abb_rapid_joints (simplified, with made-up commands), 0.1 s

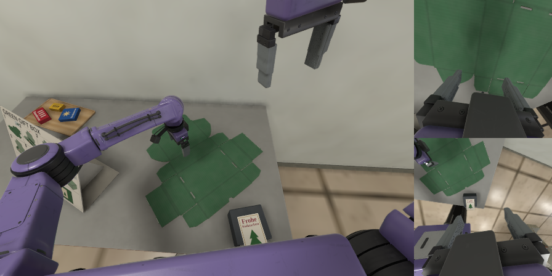R joints 152 38 66 94 20 -152 101, 391 -195 537, -9 -16 -98, 26 -96 13, 94. L joints 76 24 93 85 -70 -104 33, 525 59 122, 0 0 -100, -87 -50 0, 94. Torso joints 793. Base. Head -7 54. Camera 123 -9 719, 58 -7 -81, -12 -99 0
T_ROB_R: MoveAbsJ [151.7,37.7,65.8,94.3,19.8,-152.4,100.7], v10, fine, tool0;
T_ROB_R: g_MoveTo 94.0;
T_ROB_L: MoveAbsJ [75.6,23.7,92.9,84.6,-70.0,-104.0,33.5], v10, fine, tool0;
T_ROB_L: g_MoveTo 94.0;
Set_torso [793.4];
Set_base [0.0,0.0,0.0];
Set_head [-6.9,54.4];

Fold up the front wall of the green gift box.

T_ROB_R: MoveAbsJ [138.4,37.5,72.1,103.1,6.6,-146.7,88.5], v600, fine, tool0;
T_ROB_L: MoveAbsJ [75.6,23.7,92.9,84.6,-70.0,-104.0,33.4], v10, fine, tool0;
Set_head [-6.9,54.3];
